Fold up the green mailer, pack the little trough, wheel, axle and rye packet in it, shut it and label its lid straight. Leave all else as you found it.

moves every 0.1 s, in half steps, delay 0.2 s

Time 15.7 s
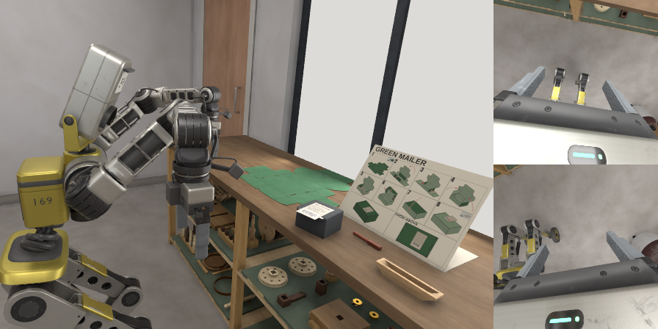C518 R483589389500600500546500411110e462541458 L473588543500600500546500411110e407545570

hold
R500496500 L500496500
R500488500e500488500 L500488500e500488500
R500474500e500472500 L500474500e500472500
R500462500e500460500 L500462500e500460500
R500454500e500456500 L500454500e500458500
R500446500e498454499 L500446500e501456496
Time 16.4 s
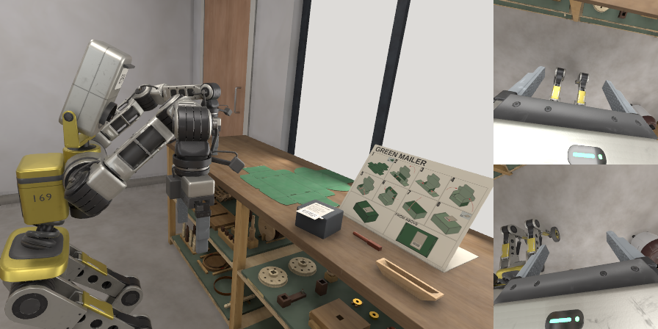C518 R483584389500600500546500411110e462536458 L473583543500600500546500411110e407540570

R500450500e498456499 L500450500e499456497
R500456500e500458500 L500456500e500458500
R500460500e500458500 L500460500e500458500
R500460500e500458500 L500460500e500458500
R500460500e500460500 L500460500e500458500
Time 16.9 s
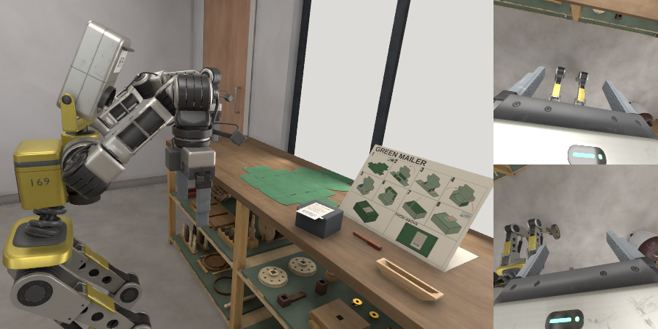C518 R483572389500600500546500411110e462527458 L473571543500600500546500411110e407530570

R500458500e500460500 L500460500e500460500
R500462500e502462501 L500462500e500460500
R500462500e500460500 L500460500e500460500
R500462500e500460500 L500462500e500460500
R500460500e500460500 L500460500e500460500
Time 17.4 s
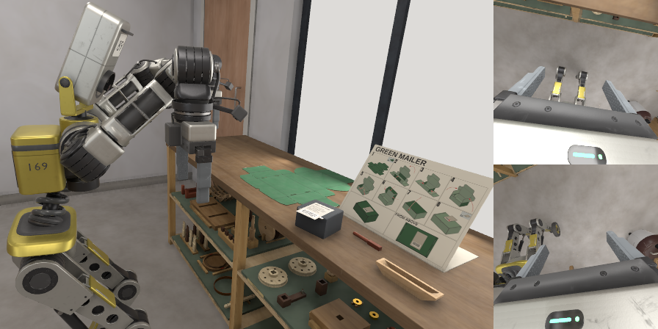C518 R483561389500600500546500411110e462516458 L473560543500600500546500411110e407519570

R500460500e500460500 L500460500e500460500
R500462500e500460500 L500462500e500460500
R500470500e502462501 L500470500e500462504
R500482500e504472501 L500482500e500472504
hold
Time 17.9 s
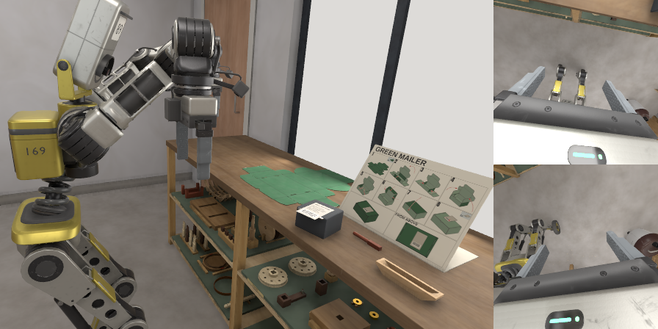C518 R483551389500600500546500411110e462505458 L473549543500600500546500411110e407508570

L500500500
hold
hold
hold
hold
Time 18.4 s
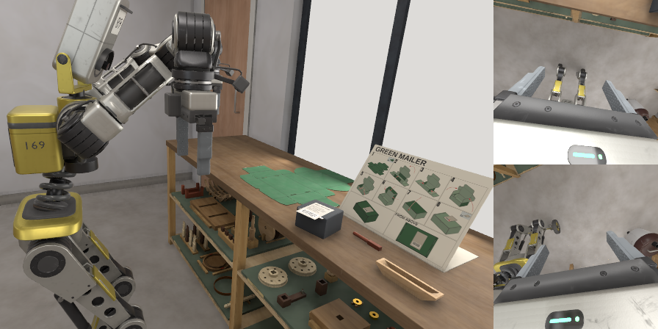C518 R483549389500600500546500411110e462501458 L473548543500600500546500411110e407505570

L502500494496498499500
L502504484492496499500
L504508472484494498500
L507508458475492497500
L508506445467488498500
L506504434460484500500e503516516
